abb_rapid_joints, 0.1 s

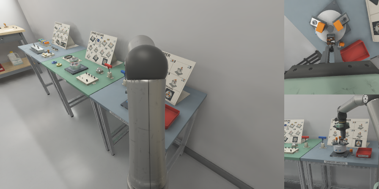R joints 48 23 3 86 -2 71 -15, 413 -381 164, 0 0 -100, -49 -87 0, 12. Torso joints 432. Camera -11 84 607, 51 -60 -61, -76 -65 0
MoveAbsJ [48.1,22.6,3.4,86.4,-1.5,71.2,-15.0], vmax, fine, tool0;
g_MoveTo 11.8;
Set_torso [432.0];

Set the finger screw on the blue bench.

MoveAbsJ [49.1,20.0,1.7,88.7,-0.8,71.6,-11.9], vmax, fine, tool0;
g_MoveTo 0.2;
